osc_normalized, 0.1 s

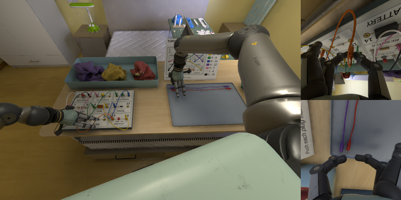R 612 -368 62, -4 1 -100, -100 1 4, 18, tips 0 -19 129, 23 102 129, 0 17 130, -23 102 130. L 537 229 92, 33 -39 -86, 76 65 0, 5, tips 0 14 145, 23 -78 145, 0 -9 147, -23 -77 145. Base. Head -19 54. Camera 125 -23 684, 55 -19 -81, -32 -95 0

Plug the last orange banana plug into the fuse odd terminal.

[0.000, 0.000, 0.000, 0.000, 0.000, 0.000, 0.71, 0.000, 0.000, 0.000, 0.000, 0.000, 0.000, 0.000, 0.000, 0.000, 0.000, 0.000, 0.000, -0.009, -0.001, -0.018, -0.013, 0.051, 0.000, 1.00, 0.000, 0.000, 0.000, 0.000, 0.000, 0.000, 0.000, 0.000, 0.000, 0.000, 0.000, 0.000, 0.000, 0.000, 0.000, 0.000, 0.000]
